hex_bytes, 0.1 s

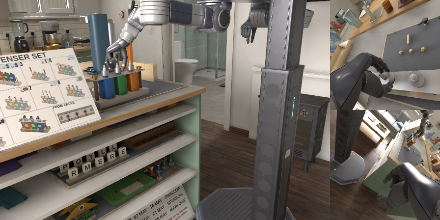R 506 153 1719, 0 100 0, -67 0 -74, 18, tips 15 24 124, 15 70 126, 7 43 74, -10 40 66, -21 39 59. L -217 211 1244, 1 100 -2, 98 -1 -20, 25, tips 16 -27 124, 24 -67 125, 6 -67 125, -10 -40 59, -21 -40 54. Base. Camera 1247, -1 32 95, 100 3 0

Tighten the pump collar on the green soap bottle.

800800800800800800CFF8008008008008008008008008008008008008008008008037FF7F77FF7F2A02E637FF80C7FF8008008008008008008008008007FC7F67F3800800800
